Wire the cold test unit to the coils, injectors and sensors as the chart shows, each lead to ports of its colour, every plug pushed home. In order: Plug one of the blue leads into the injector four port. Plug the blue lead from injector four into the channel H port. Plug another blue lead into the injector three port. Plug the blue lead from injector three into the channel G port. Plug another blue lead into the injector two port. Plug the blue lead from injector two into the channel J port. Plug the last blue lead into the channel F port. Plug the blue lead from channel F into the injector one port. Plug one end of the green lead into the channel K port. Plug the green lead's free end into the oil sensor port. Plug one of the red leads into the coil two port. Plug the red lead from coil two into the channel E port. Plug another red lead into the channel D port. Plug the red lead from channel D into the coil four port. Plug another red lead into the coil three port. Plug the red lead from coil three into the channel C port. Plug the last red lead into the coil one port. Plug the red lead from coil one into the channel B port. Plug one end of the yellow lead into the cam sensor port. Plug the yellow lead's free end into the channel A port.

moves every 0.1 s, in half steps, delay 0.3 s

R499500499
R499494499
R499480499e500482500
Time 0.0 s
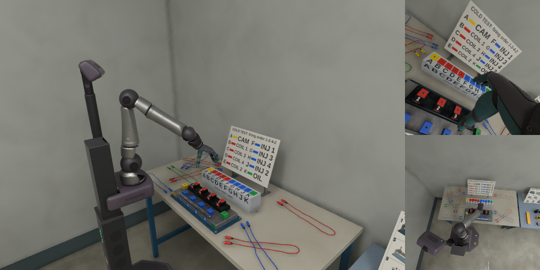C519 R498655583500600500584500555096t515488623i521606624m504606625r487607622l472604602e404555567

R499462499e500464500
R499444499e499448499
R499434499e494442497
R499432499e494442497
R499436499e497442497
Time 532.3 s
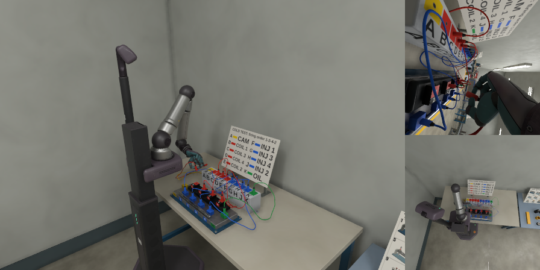C519 R481678607494551414599491487001t519535605i518558608m506545562r490544555l478542550e474567653

R500552494
R500546494497496503500
R500532497499498501500
R500520497
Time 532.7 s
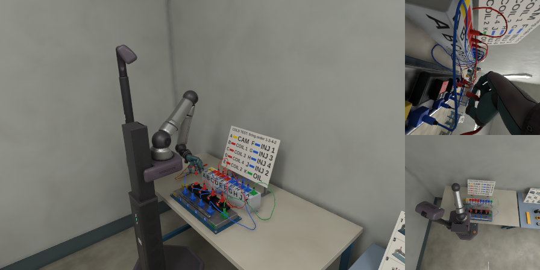C519 R481686605494544410600499493001t519535605i518558608m506545562r490544555l478542550e478577660

hold
hold
Rt500508497i502490495
hold
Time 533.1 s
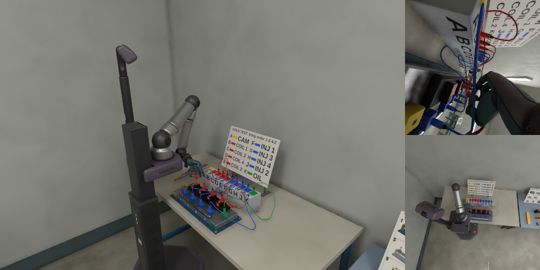C519 R481691605495543410600500494001t519535605i518558608m506545562r490544555l478542550e480583663

hold
hold
hold
hold
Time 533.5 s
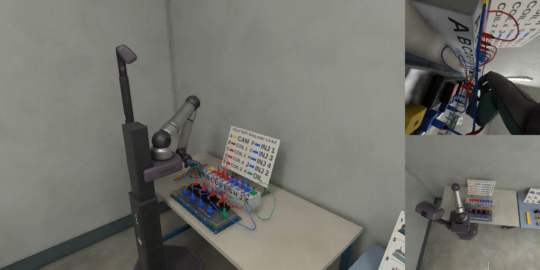C519 R481692605495543410600500494002t518535606i518558608m506545562r490544555l478542550e480583663

hold
R497514497
R496524499
R496528499
R499524499
R498518496
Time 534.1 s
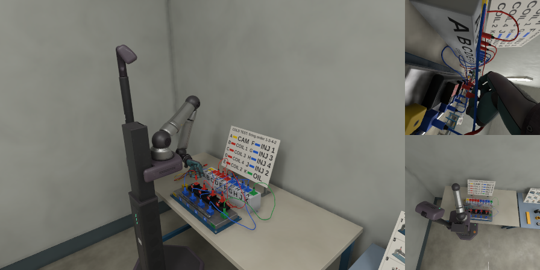C519 R481692605495543410600500494002t518535606i518558608m506545562r490544555l478542550e480584664

R500514497
R501510499498500496500
R501506499497500492500
R500506497497500492500
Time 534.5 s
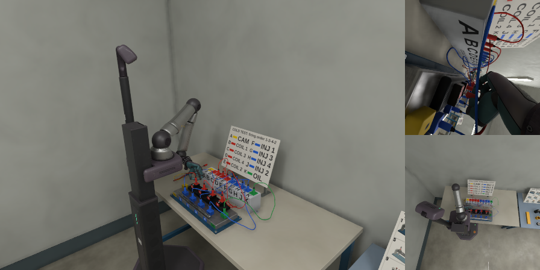C519 R481696605495543410600500494002t518535606i518558608m506545562r490544555l478542550e481589666

R499508499498500490500t502511495i502489493
Rt502513494i502487492
R499506499t503514493i503485491
Rt503516492i501483490
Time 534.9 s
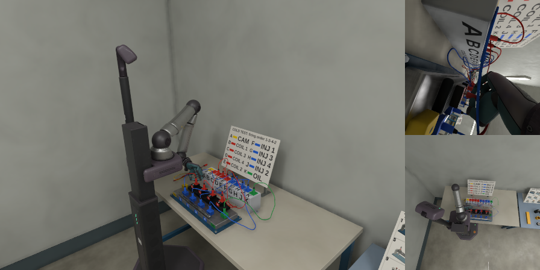C519 R481697605496542409600496494001t517535605i518558608m506545562r490544555l478542550e480592668

Rt504517490i498481487
R497502497t505518489i502480486
R498502496
hold
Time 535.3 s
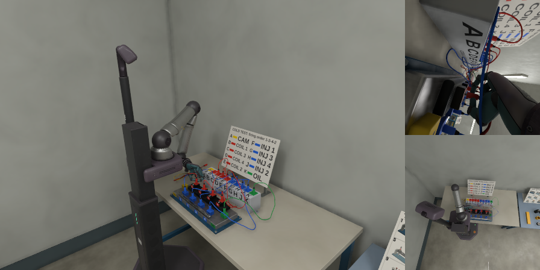C519 R481698605497542409600493494001t515536605i521558609m506545562r490544555l478542550e479593669

hold
R498506496500500497500
R497512497500500494500
R497516497
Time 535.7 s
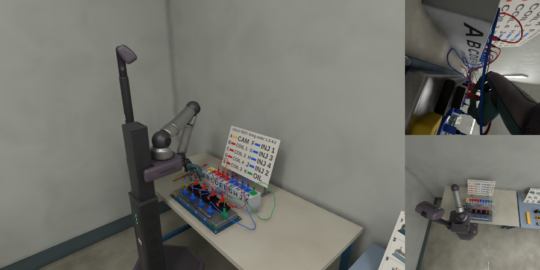C519 R481698605497542409600493494001t515536605i518558609m506545562r490544555l478542550e479593669

R498520496
hold
hold
R498510496
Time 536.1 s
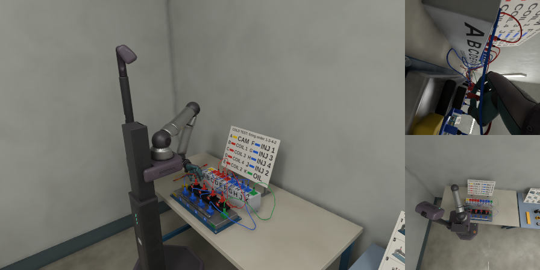C519 R481699605499541409599491494000t514536605i518558608m506545562r490544555l478542550e479596670

hold
hold
R501502496502500507500t506517491i504481488m500500501l500500501
R503496497501500511500t505511495i503487492m500499503r500498502l501499502
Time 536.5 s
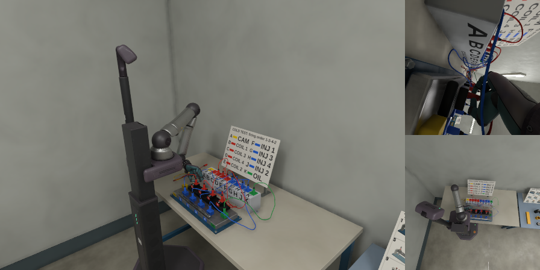C519 R481700605499541409599490494000t514536605i518558608m506545562r490544555l478542550e479596671

R503496497501500511500t504499499i500500497m500498507r500496504l501499503
Rt503491501i499509499m500500508r500499506l501498507
Rt502491502i499511500m500500509r500499508l500498504
R500498500t501491502i499509501l500499502
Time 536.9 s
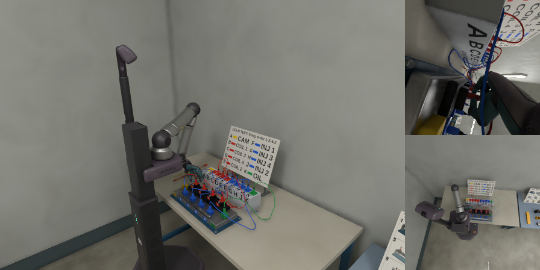C519 R481700605497542409600494494000t515536605i518558608m506544564r490542557l478542552e480594669

R500496503t500497500i499503500r500499503l500500502
R499494510r500500501
R501486520i500499500r500500501
R502476531l500500501
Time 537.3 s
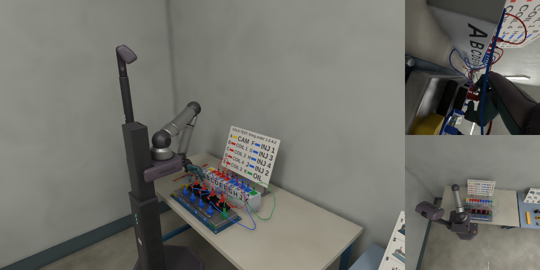C519 R481700605496542409600496494015t517526607i517568608m506544574r490540565l478540556e480594668

R504458538503500500500
R502442540506502500500l501499501
R501426535511504499500t500503499i500497499m500500499r500500499
R500420530515506498500t500501500i500499500m500500499r500500499
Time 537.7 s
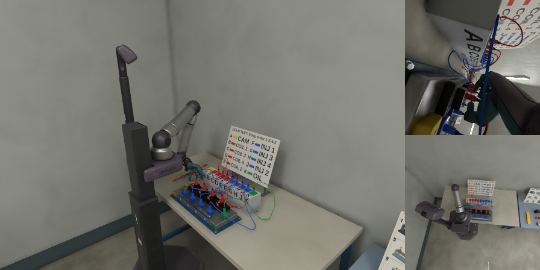C519 R481698608496542409600496494015t517526606i517568608m506544575r490540566l478540558e479591668

R500422524521506497500t500503499i500497499
R500430521525508496500t500499501i500500501m500500501r500500501
R499442526529510494500t500500501m500500501
R499454531532510491500
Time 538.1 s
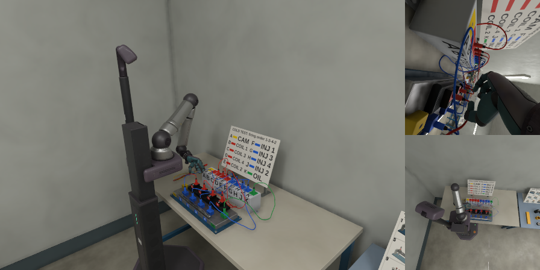C519 R481686615495547412600496492013t517527606i517567607m506544574r490540566l479539559e475572657

R499466540532510488500
R498478547533510487500
R499492555536510484500
R498504562537510482500
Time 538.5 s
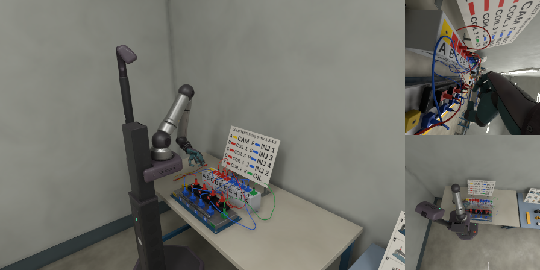C519 R481677620493561421599494486012t517527607i517566608m506543574r490540566l479539559e469558646

R498514568537510479500
R499524574537510479500
R499532577537512479500
R500536578539512481500
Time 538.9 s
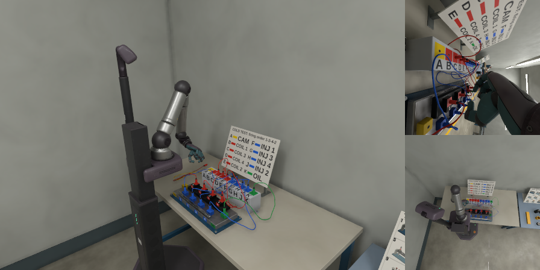C519 R481676629494574433597489480012t517527607i517566608m506543574r490540567l479539559e466555643

R502538579539512481500
R502540579539512481500
R502540579539512481500
R502540579539512484500
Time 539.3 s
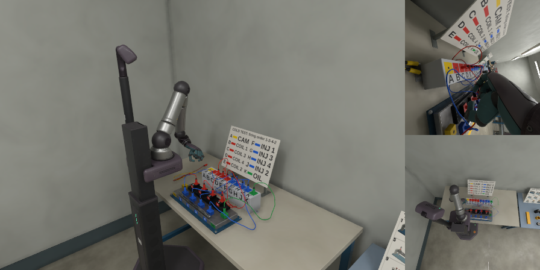C519 R481682643501588452594483470012t517527607i517566608m506543574r490540567l479539559e465558648

R503538578537512485500
R504536573537512485500
R506534572535512485500e488528538
R506532572535512485500e486526536
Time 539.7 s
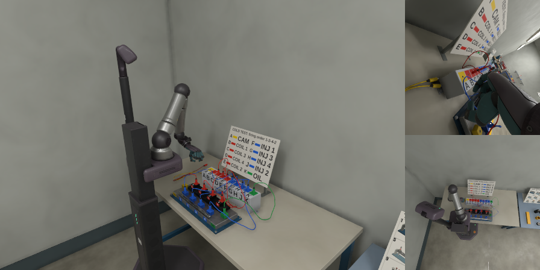C519 R482689657507595471590481460012t517527607i517566608m506543574r490540567l479539559e464562655

R505530569533512487500e486526533
R505528569535512488500
R508528569535514488500
R507530570535514488500
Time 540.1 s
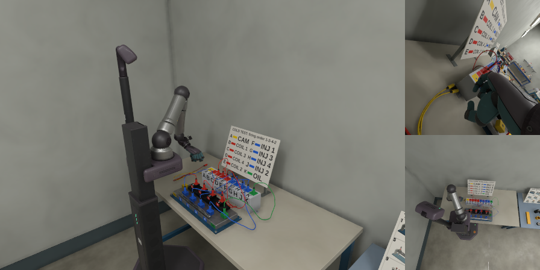C519 R483694669513598486586482452012t517527607i517566608m506543574r490540567l479539559e463566659

R507532570533514487500
R506536572535514485500
R506538575535514485500
R507540576536514487500
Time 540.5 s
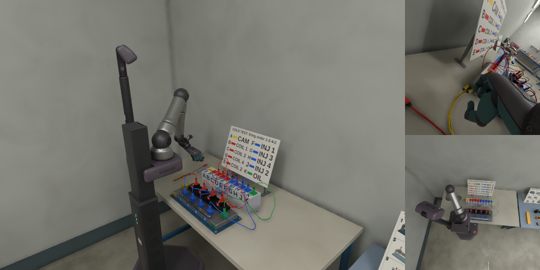C519 R485700682520598505580487441012t517527607i517566608m506543574r490540567l479539559e461572666

R509544575536514487500
R511546572535514488500
R511544563528512490500
R513540552522508493500
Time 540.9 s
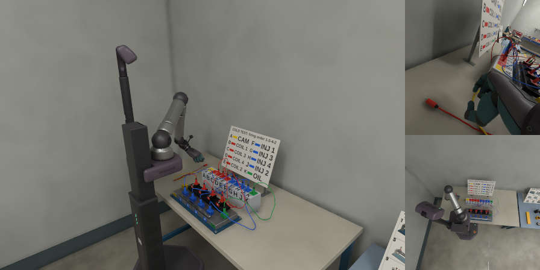C519 R486705694528594519575491434012t517527607i517566608m506543574r490540567l479539559e459578671

R512530535
R511522521
hold
hold
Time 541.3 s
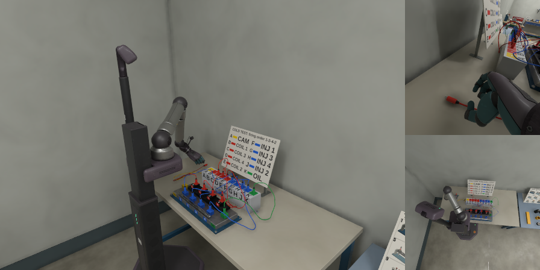C519 R489713706536587533569499428012t517527607i517566608m506543574r490540567l479539559e457588678

R501500499
hold
hold
R504504501
